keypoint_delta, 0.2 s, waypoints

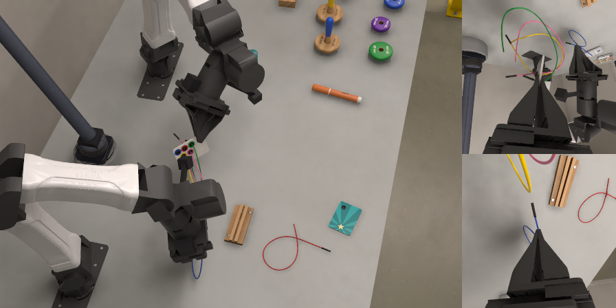R -110 1186 643, 23 97 4, 96 -24 11, 1. L -103 1096 804, -51 68 -53, 48 -29 -83, 2. Camera 1278, -3 82 57, 100 4 0

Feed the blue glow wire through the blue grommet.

R490463509528493497517492500 L502502490498501504503498496
